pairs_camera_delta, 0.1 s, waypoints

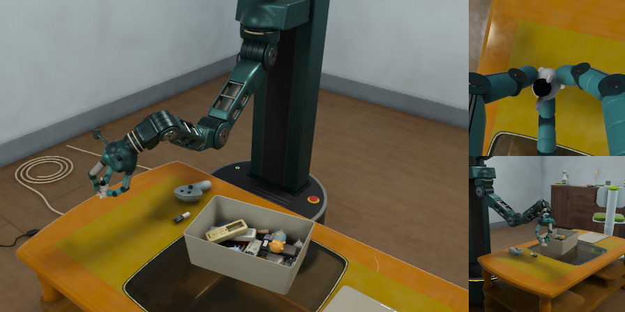R -354 83 1297, -52 71 47, 71 5 70, 23, tips 0 -19 152, 16 9 152, -18 11 151. Camera 905, 2 -87 -50

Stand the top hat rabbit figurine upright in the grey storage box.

position x=+65 y=+12 z=-15 rotation rx=+0.3 ry=-3.9 rz=-3.1 grip=-15 thumb thumb_x=+0 thumb_y=+9 thumb_z=-4 index index_x=-13 index_y=-7 index_z=-6 middle middle_x=+11 middle_y=-6 middle_z=-5
